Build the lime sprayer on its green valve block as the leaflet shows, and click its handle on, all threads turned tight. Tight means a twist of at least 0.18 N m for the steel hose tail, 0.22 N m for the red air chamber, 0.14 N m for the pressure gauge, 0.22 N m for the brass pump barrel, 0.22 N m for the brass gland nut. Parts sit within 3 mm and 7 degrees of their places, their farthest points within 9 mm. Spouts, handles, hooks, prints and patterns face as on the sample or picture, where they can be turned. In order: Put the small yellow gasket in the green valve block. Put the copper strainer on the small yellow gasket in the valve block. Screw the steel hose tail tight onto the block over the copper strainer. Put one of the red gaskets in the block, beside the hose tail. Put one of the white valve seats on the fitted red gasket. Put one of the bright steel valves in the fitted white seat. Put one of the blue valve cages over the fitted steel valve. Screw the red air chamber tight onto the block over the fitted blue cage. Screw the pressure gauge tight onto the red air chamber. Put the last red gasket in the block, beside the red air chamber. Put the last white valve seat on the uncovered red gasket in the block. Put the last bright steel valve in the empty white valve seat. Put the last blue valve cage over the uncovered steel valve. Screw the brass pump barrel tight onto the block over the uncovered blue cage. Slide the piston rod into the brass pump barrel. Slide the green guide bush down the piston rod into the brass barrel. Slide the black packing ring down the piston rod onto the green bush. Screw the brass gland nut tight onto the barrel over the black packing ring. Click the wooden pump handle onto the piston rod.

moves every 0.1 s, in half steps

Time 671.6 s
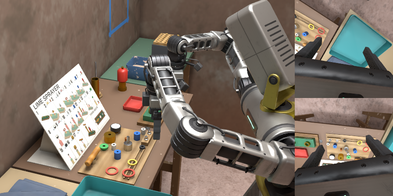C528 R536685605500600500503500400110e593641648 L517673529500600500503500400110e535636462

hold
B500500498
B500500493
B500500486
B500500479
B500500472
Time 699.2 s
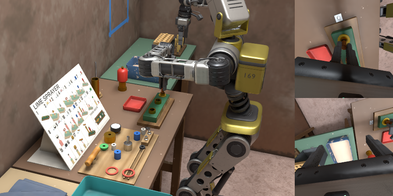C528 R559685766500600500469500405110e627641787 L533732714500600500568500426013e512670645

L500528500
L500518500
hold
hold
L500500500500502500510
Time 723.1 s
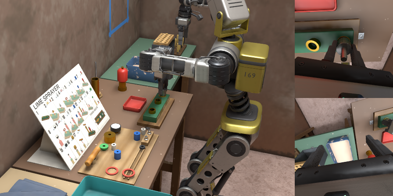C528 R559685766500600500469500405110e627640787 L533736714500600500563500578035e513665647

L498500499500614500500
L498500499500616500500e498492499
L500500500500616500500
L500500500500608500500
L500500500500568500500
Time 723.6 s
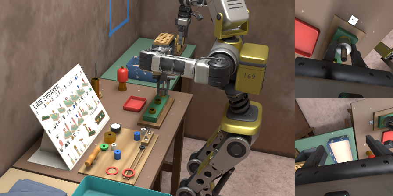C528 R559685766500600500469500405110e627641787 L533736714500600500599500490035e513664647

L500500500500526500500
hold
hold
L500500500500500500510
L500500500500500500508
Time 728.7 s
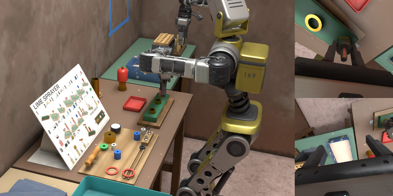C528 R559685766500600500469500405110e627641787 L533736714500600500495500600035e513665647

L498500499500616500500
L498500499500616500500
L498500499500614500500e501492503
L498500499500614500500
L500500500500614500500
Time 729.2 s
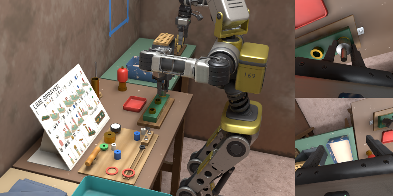C528 R559685766500600500469500405110e627641787 L533736714500600500584500554035e513664647

L500500500500614500500
L500500500500610500500e500496500
L498500499500572500500
L500500500500530500500
hold
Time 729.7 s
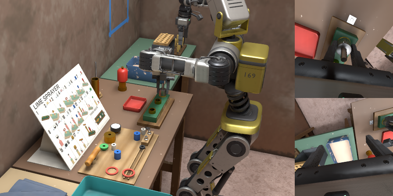C528 R559685766500600500469500405110e627641787 L533736714500600500599500487035e513664647

hold
L498500499500504500510
L498500499500504500509
L500496500
L502478501
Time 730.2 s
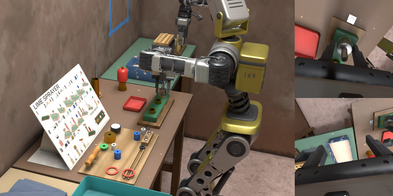C528 R559685766500600500469500405110e627641787 L532736714500600500599500485044e513664647

L502456501
L500434500
L499424497500498500520
L497436486500490500500e492462483
L494458472500482500500e488468474
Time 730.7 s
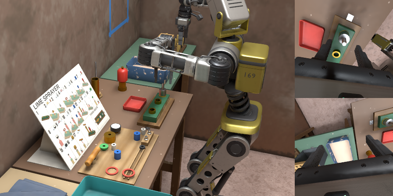C528 R559685766500600500469500405110e627641787 L532720713500600500599500488064e511656645

L488484448500472500500e479484451
L482504427500466500500e473496431
L479512413498464499500e473498419
L478514411498464499500e478496418
L478512411500462500500
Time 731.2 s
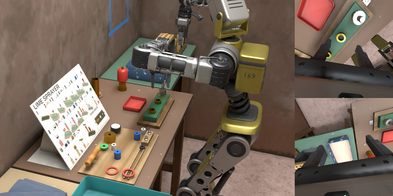C528 R559685766500600500469500405110e627641787 L528719697500600500599500514064e505653627

L478512411500462500500
L478512411498462499500
L477514412498462499500
L478514411500462500500
L480514412500464500500
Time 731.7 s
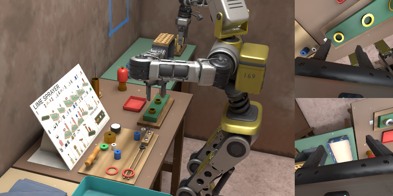C528 R559685766500600500469500405110e627641787 L522723671500600501586500550064e504654602

L480512412498464499500e519502410
L478512411498462499500e526496410
L478512411500462500500
L478514411499464502500
L478514411497464501500
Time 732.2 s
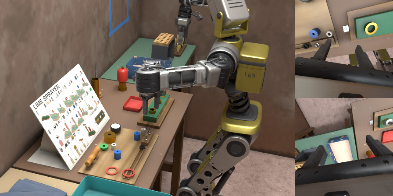C528 R559685766500600500469500405110e627641787 L516727647500600501564500576064e511655577

L477512412498462499500
L478512411500462500500
L478512411500462500500
L478512411500462500500
L478512411500462500500
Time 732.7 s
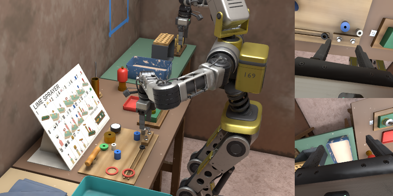C528 R559685766500600500469500405110e627641787 L510730624500600501534499594064e528658555

L478514411497464501500
L478514411497464501500
L478512411500462500500
L478512411500462500500
L477512412500462500500
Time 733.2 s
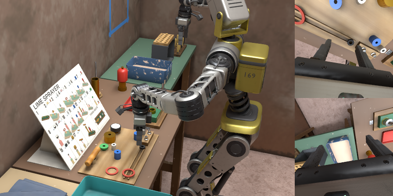C528 R559685766500600500469500405110e627641787 L504733600500600500500500600064e545660543

L477512412500462500500
L478512411500462500500
L480512412498464499500
L479512413497464501500
L480512416499466502500e525506494
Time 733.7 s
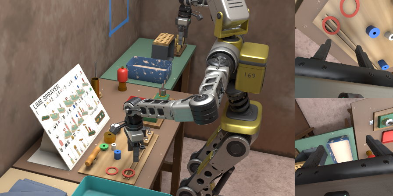C528 R559685766500600500469500405110e627641787 L498737576500600500466500594064e556660539

L483510433500472500500e517506496
L488506452500480500500e507504500
L493502477500488500500e504500500
L498502492e504500500
Le500502500
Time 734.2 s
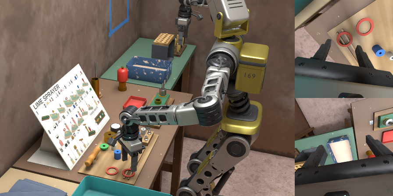C528 R559685766500600500469500405110e627641787 L495738565500600501451500587064e559661539

hold
L499504502
L498522503
L498542503
L497544501
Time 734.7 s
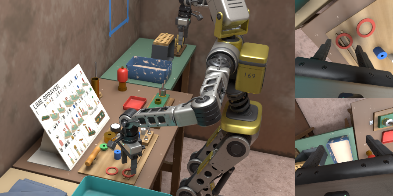C528 R559685766500600500469500405110e627641787 L495743566500600500451500587064e556661539

L498536499
L500520500
hold
hold
L500500500499500502481
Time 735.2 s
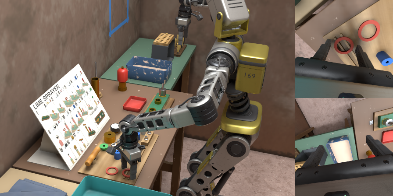C528 R559685766500600500469500405110e627641787 L495748566500600500451500587064e554661540

hold
L500500500
L500500500500500500496
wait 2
L500494500
L501484503
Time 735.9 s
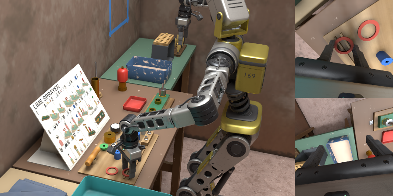C528 R559685766500600500469500405110e627641787 L495747566499600500451500587048e555661540

L501472513
L506468528500502500500
L514474556
L522484582501502498500
L523490599501504498500
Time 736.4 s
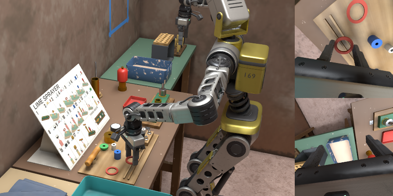C528 R559685766500600500469500405110e627641787 L498740580500600500453500588048e554660540

L524492605
L526492606500504500500
L526492606
L526492606500502500500e430494536
L526490606500502500500e422492545
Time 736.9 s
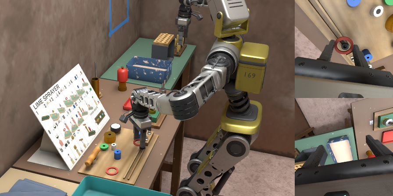C528 R558684766500600500469500405110e627640787 L505738608500600500455500589048e540660546

L526490606500504500500e421494554
L526492606501504498500e420496563
L526490606
L524490605500502500500
L526490606500504500500
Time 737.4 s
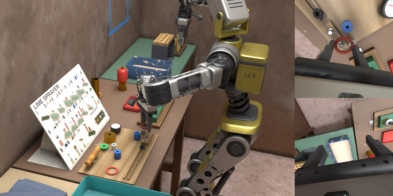C528 R559685766500600500469500405110e627641787 L512736636500600499458501591048e519659565

L526490606
L526492606503502499500e446498601
L526492606
L524490605502504501500
L524490605500504500500
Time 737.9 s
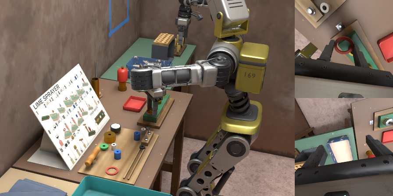C528 R559685766500600500469500405110e627641787 L519733664500600500461500592048e505660593

L526490606500504500500
L526490606
L523492602502502501500e499498603
L522492592503504499500
L516492572
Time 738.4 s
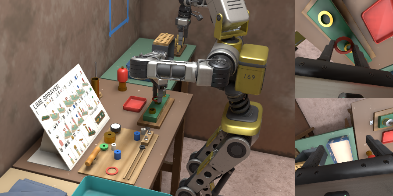C528 R559685766500600500469500405110e627642787 L525731690500600500463500593048e504661621

L511494550
L506500525500500500500
L502500508
hold
hold
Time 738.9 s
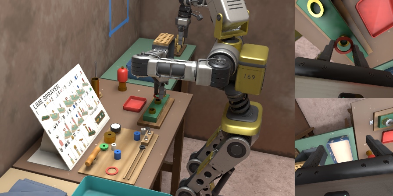C528 R559685766500600500469500405110e627641787 L527731695500600500463500593048e505661627

L498510499
L498522499
L498528499
L498530499
L500530500
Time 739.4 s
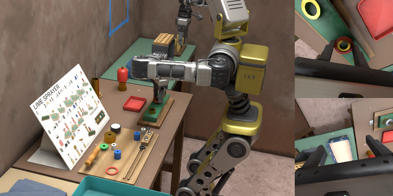C528 R559685766500600500469500405110e627641787 L526736695500600500463500593048e505664628

L500528500
L500518500
hold
hold
L500500500500500500510
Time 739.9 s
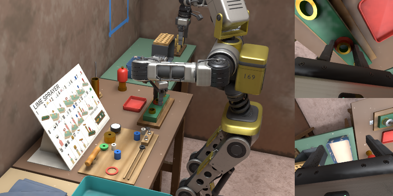C528 R559685766500600500469500405110e627641787 L526740695500600500463500593048e505666628

hold
hold
hold
L500496500
L500480500
L499462497500500500477
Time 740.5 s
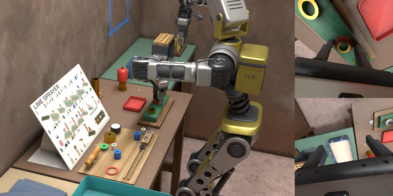C528 R559685766500600500469500405110e627641787 L526738695500600500463500593058e505666628

L494456487
L487462473500502500500
L471480449500504500500
L457498426e491484421
L450506410500504500500e496488405
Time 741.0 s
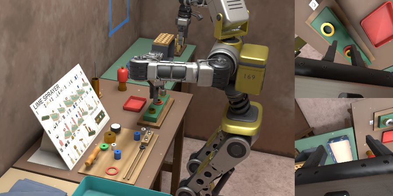C528 R559685766500600500469500405110e627641787 L520731684500600500465500594035e503660616

L449506404500504500500
L448506403500504500500
L445508404498504499500
L448508403497504501500
L448506403499504502500
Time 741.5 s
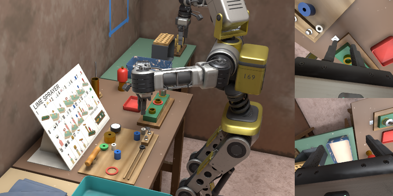C528 R559685766500600500469500405110e627641787 L505733656500600500469500595035e506660589

L448506403500504500500e533494414
L448506403500504500500e537494422
L446506405500504500500e538498429
L446506405500504500500e540502436
L446506402499504502500e540502445
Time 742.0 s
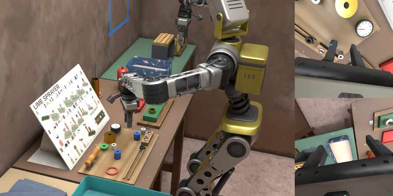C528 R559685766500600500469500405110e627641787 L491734631500600501473499596035e517659568

L448506403497504501500e535502451
L450506407498504499500e532502461
L453506414500504500500e529502469
L463504434e520500480
L474502455499502502500
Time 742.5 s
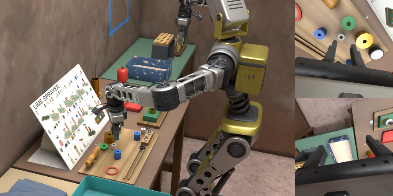C528 R559685766500600500469500405110e627641787 L479736610500600501475499597035e525660558

L486502477
hold
L500500500500500500500
hold
L502504501
L502522501
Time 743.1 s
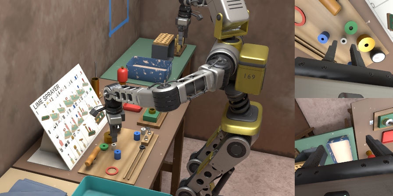C528 R559685766500600500469500405110e627641787 L478737608500600500476500597035e525660557

L502542501
L500546500
L500538500
L500520500
L500506500
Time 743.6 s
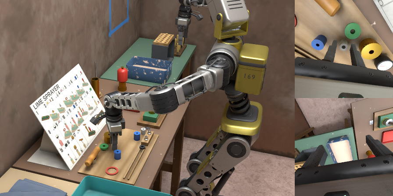C528 R559685766500600500469500405110e627641787 L478745608500600500476500597035e524663559

hold
L500500500500500500480
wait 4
L500500500500500500494
hold
hold
L500492500
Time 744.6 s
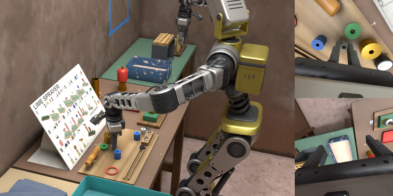C528 R559685766500600500469500405110e627641787 L478745608500600500476500597019e524663559

L502484501
L506464509
L512452522
L526458549
L540474575e476488523
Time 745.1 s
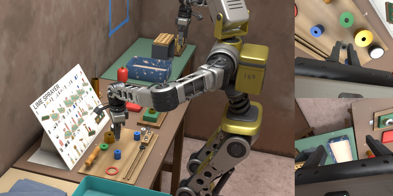C528 R559685766500600500469500405110e627641787 L482736615500600500476500597019e524661559

L550484590e466490535
L552488597e463494543
L554490598e461496551
L554488598e458496559
L554488598e458498566
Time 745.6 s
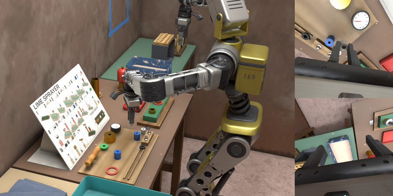C528 R559684766500600500469500405110e627641787 L496733640499600500476500597019e514659571

L552490597e459496576
L552490597
L552488597
L554488598
L554488598
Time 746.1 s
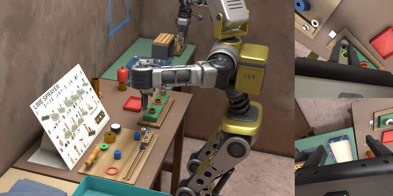C528 R559685766500600500469500405110e627641787 L511730666500600500476500597019e505659593

L552488597e484496604
L552488597e492494606
L550488593e500494602
L547490586
L537492568
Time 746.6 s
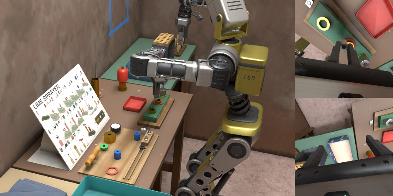C528 R559685766500600500469500405110e627642787 L523727688500600500476500597019e504658620

L525494547
L512498522
L503500507
hold
L500500500
L500502500
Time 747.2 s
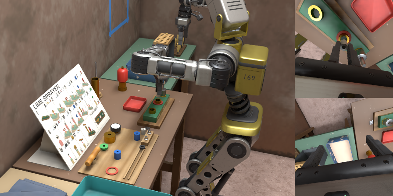C528 R559685766500600500469500405110e627642787 L526726695500600500476500597019e505658627

L500510500
L500520500
L500526500
L498528499
L498530499
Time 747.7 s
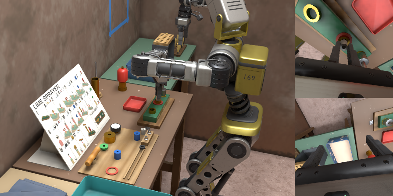C528 R559685766500600500469500405110e627642787 L526731695500600500476500597019e505661627

L500528500
L500518500
L499506502
hold
hold
L500500500500500500510
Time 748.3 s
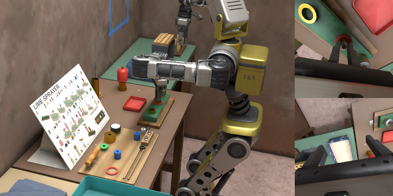C528 R559685766500600500469500405110e627642787 L526735695500600500476500597019e505663628

L500500500500500500509
hold
hold
L500498500
L500486500
L499472497500500500495
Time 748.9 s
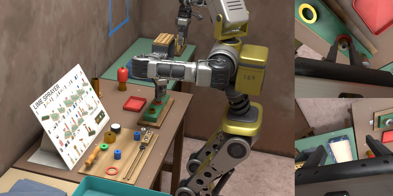C528 R559685766500600500469500405110e627642787 L526734695500600500476500597028e505663628

L497466486
L495468471
L490482444e492478445
L485500419
L481510403
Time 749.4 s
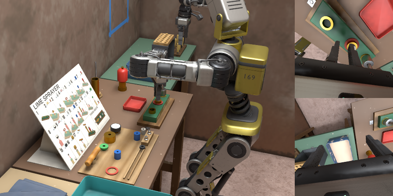C528 R559685766500600500469500405110e627641787 L524729684500600500476500597023e503658616

L481512396
L480510393
L480510393
L479510395
L479510395e540494391
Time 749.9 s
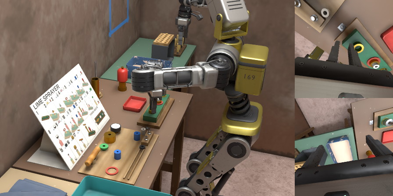C528 R559685766500600500469500405110e627642787 L519731658500600501476499597023e507659586

L480510393e551496393
L481508396e561500396
L481510398e566502407
L481508406
L485506427
